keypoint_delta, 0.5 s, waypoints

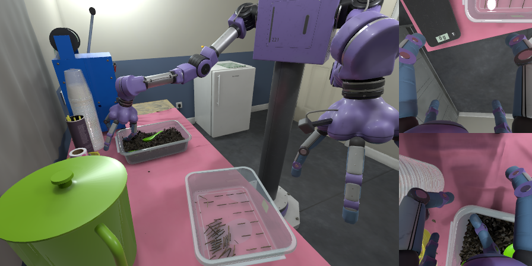R -399 476 886, -33 94 6, 92 33 -22, 52, tips 0 -45 179, 110 0 179, 0 26 179, -110 0 179. L 319 293 334, 14 98 -16, -80 20 57, 195, tips 0 110 179, 110 0 179, 0 -110 179, -110 0 179. Camera 1276, -1 46 89, 100 1 0

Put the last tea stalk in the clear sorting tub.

R505504497495494521498501506t500500500i500500500m500501500r501500500
